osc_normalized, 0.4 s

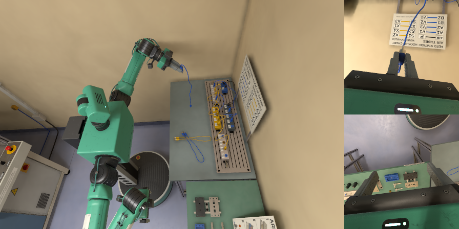R 298 -386 373, 0 0 -100, 0 100 0, 110. L 492 260 628, 77 -20 -60, 26 97 1, 14. Base. Camera 527 -484 1298, -10 55 -83, 99 0 -12

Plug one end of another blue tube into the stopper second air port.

[0.001, 0.002, 0.001, 0.000, 0.000, 0.000, -1.00, 0.035, 0.205, -0.005, 0.000, 0.000, 0.000, 1.00, 0.000, 0.000, 0.000]
